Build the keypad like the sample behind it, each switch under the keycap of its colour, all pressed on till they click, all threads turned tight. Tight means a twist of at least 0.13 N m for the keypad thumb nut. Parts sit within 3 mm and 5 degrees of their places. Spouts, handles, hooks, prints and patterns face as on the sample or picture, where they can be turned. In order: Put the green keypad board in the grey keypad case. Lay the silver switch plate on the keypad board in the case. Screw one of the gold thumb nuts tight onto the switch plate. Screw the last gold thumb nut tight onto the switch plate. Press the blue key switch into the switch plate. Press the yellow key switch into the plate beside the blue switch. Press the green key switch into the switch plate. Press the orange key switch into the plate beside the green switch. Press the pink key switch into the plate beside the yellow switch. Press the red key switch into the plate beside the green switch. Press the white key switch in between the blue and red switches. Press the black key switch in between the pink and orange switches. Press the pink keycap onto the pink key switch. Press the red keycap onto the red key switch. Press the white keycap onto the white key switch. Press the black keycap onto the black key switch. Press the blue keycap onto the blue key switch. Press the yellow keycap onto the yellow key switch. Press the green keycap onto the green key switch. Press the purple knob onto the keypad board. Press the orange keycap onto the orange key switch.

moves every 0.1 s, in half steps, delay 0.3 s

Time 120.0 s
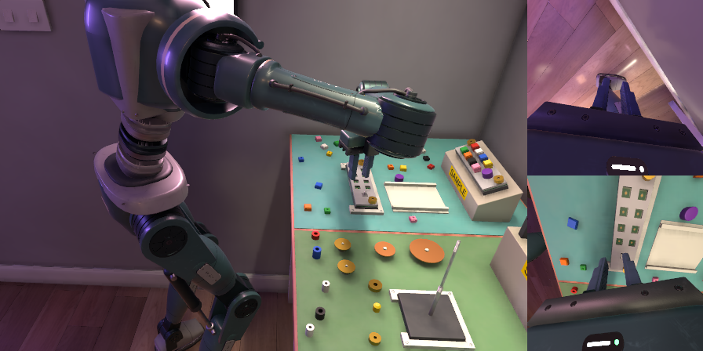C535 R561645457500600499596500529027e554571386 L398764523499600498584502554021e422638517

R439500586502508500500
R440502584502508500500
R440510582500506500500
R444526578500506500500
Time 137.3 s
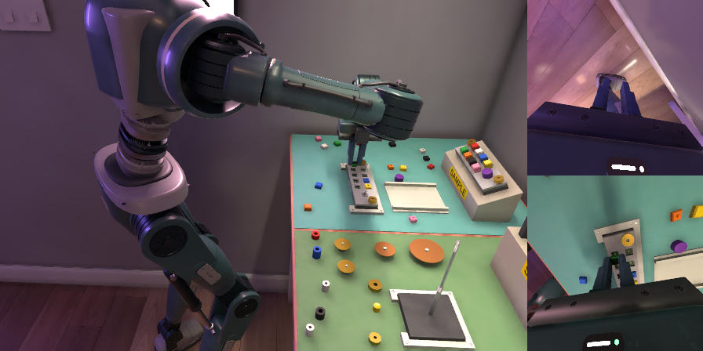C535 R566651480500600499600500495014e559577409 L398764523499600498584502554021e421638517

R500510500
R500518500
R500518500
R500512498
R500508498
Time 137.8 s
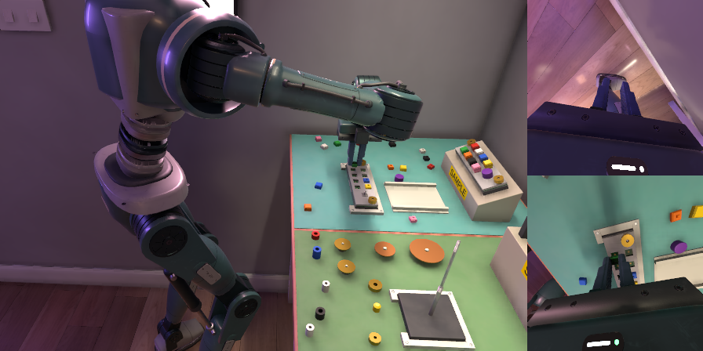C535 R566652480500600499600500495014e558578409 L398764523499600498584502554021e421638517

R500510500
R500512500
R500514500
hold
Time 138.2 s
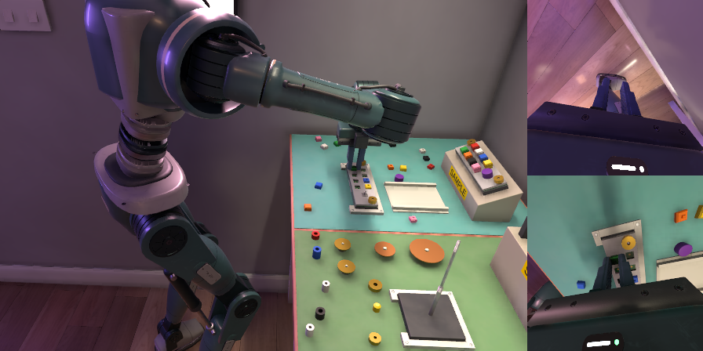C535 R566655480500600499600500495014e558579409 L398764523499600498584502554021e421638517

hold
R500524498
R500534498
R500536498
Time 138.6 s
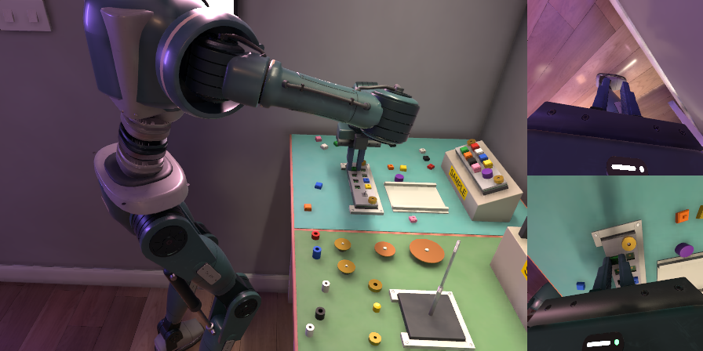C535 R566656480501600499600499495014e558580409 L398764523500600498584501554021e421638517

R500536498
hold
hold
R500516498
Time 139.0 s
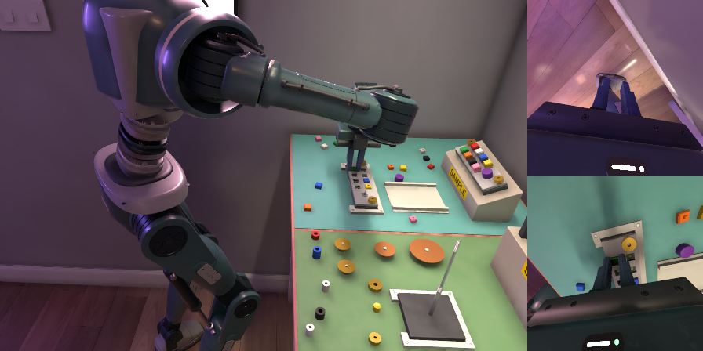C535 R566656480501600499600499495014e558580409 L398764523500600498584501554021e421638517

R500504500500500502510
R500500500500500502503
R500498500500500500500
R504484502
R512472504500500500509
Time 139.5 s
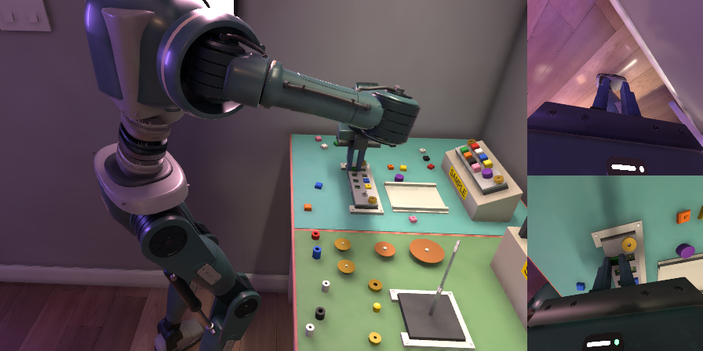C535 R566656480500600499600500495019e558580409 L398764523499600498584502554021e421638517

R538474511500496500500
R563482520500492500500
R577492526500492500500
R583498526500492500500
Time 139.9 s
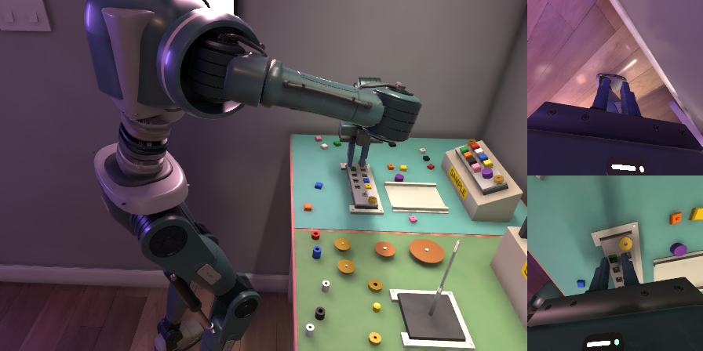C535 R568652481500600499600500495026e558579409 L398764523499600498584502554021e422638517

R581504524500492498500
R573510522500492498500
R551516516500492500500
R530520509500492500500
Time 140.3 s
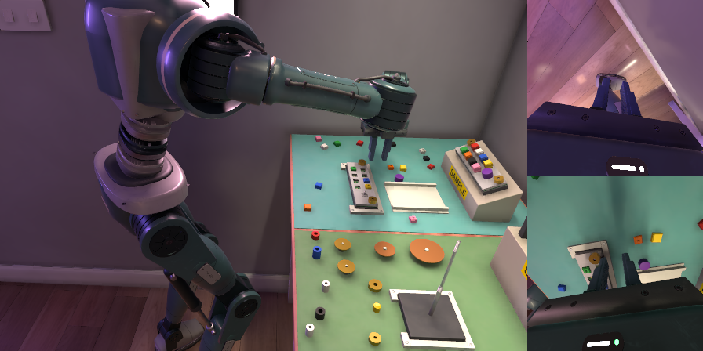C535 R585651486499600499600501502026e559578417 L398764523499600498584502554021e422638517

R514514504
hold
hold
R500514502500502498500
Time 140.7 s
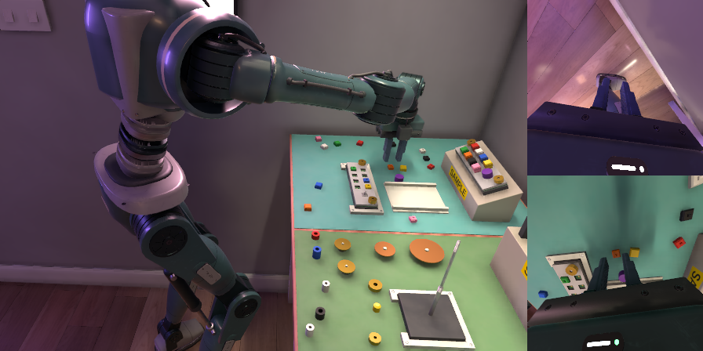C535 R595654489499600498600501507026e557580428 L398764523499600498584502554021e422638517

R500526502502504498500
R500526502500504500500
R500520500
R500512500
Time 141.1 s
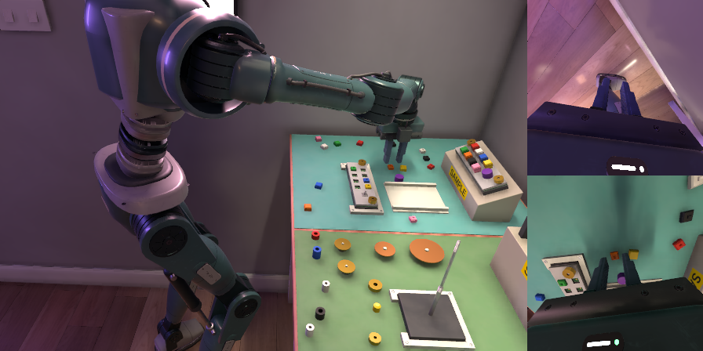C535 R595656489500600499600500507026e557580428 L398764523499600498584502554021e421638517

R500506500
hold
hold
R500500500500500500481
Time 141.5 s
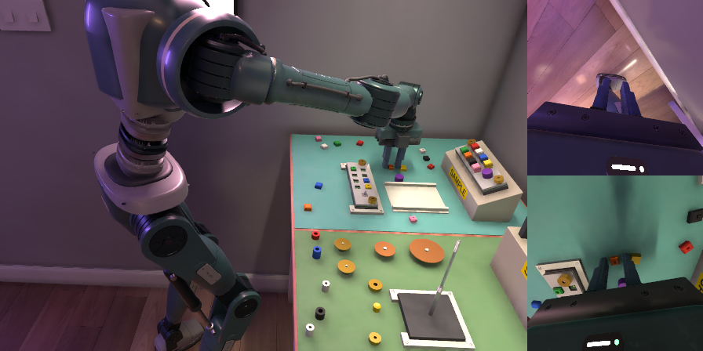C535 R595660489500600499600500505026e556583430 L398764523499600498584502554021e421638517

hold
hold
hold
R500496500
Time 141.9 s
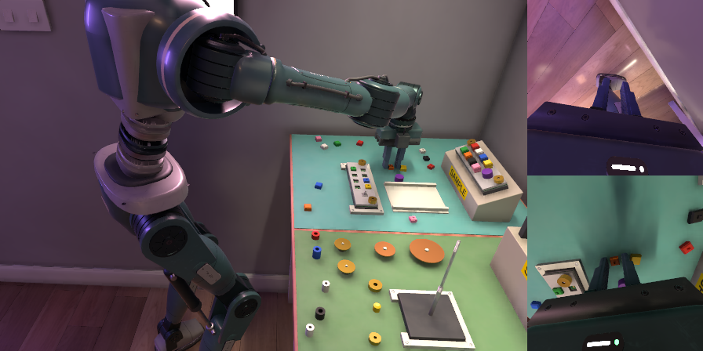C535 R595660489500600499600500505020e556583430 L398764523499600498584502554021e421638517

R500480500
R494464496
R472454485502504500500
R447456470500506500500
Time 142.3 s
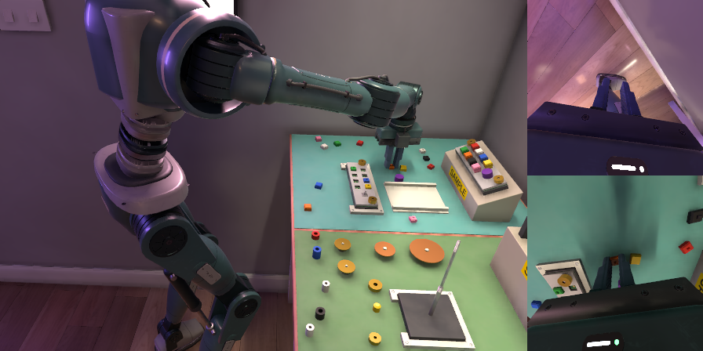C535 R595659489500600499600500505014e556583430 L398764523499600498584502554021e421638517

R427470458500506500500
R417488454500506502500
R415500455500506502500e500490434
R421506458498506502500
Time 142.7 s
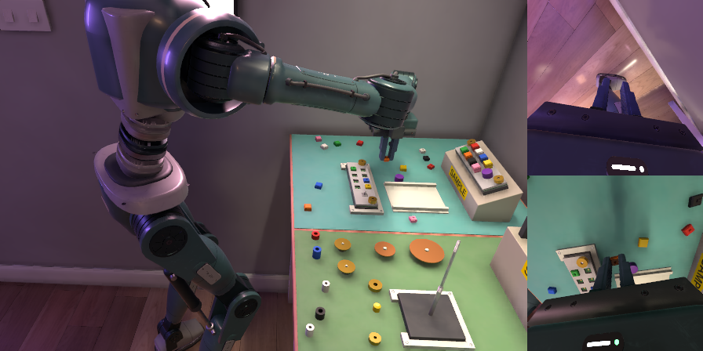C535 R587650485501600499600499502014e558578420 L398764523499600498584502554021e421638517

R439510468498506502500
R459514477500506502500
R480510489
hold
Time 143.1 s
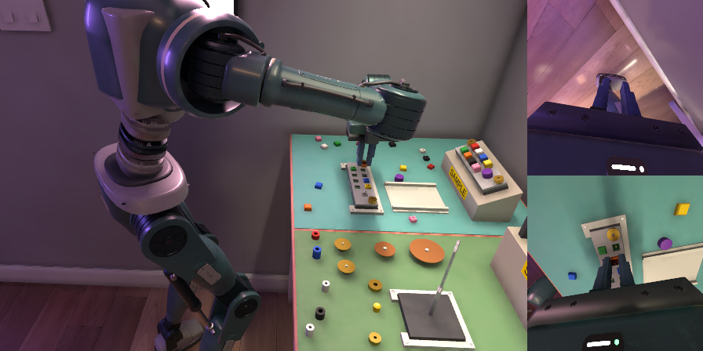C535 R570650476501600499600499498014e559576406 L398764523499600498584502554021e421638517

hold
hold
R498510500
R498518500498502500500
R498516500
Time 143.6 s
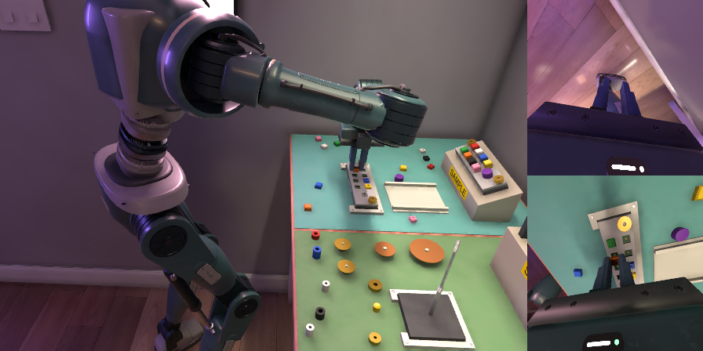C535 R566651474500600499600500496014e558577402 L398764523499600498584502554021e421638517

R500510500
R500510500
R500512500
R500512500
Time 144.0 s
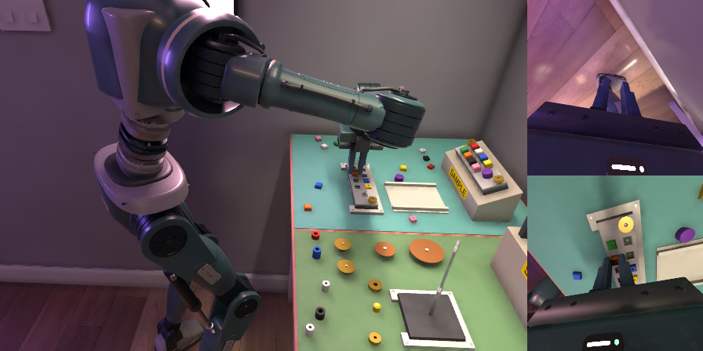C535 R566654474500600498600500495014e558578403 L398764523499600498584502554021e421638517

R500512500
hold
hold
R500522500
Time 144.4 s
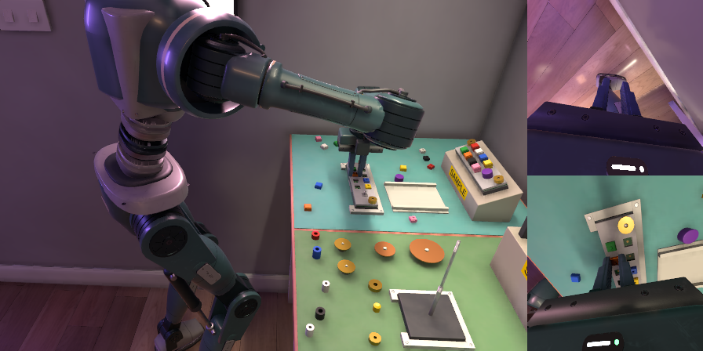C535 R566656474500600499600500495014e558579403 L398764523499600498584502554021e421638517

R500532500
R500534500
hold
hold
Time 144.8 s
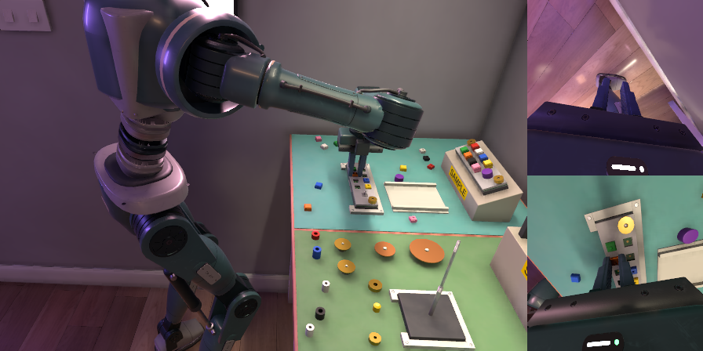C535 R566656474501600499600499495014e558579403 L398764523500600498584501554021e421638517

R500518500
R500504500500500500510
R500502500500500500503
R500498500
R504484494
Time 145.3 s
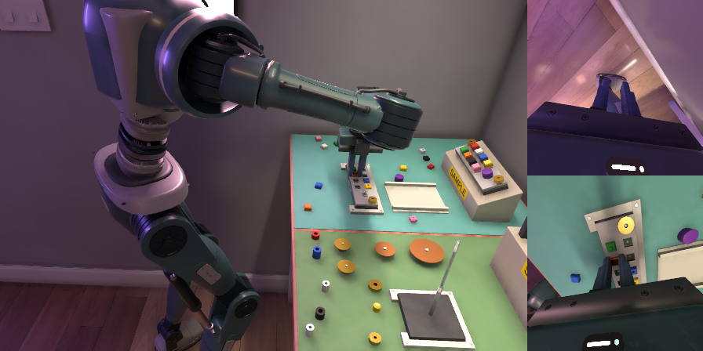C535 R566656474500600499600500495014e558579403 L398764523500600498584501554021e421638517

R512470484500498500509
R531472457
R546484433500496500500
R556494416500494500500
